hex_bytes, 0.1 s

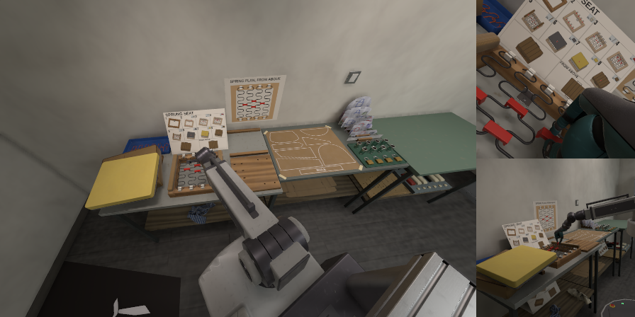R -194 779 619, 0 100 0, -14 0 99, 0, tips 15 40 122, 16 62 122, 7 32 71, -8 29 64, -17 31 56. Base. Camera 1683, 0 76 65, 100 0 0

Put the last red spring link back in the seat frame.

80E7FD8327FE7FF80EFFF800800800800800800800800800800800800800800800800800800
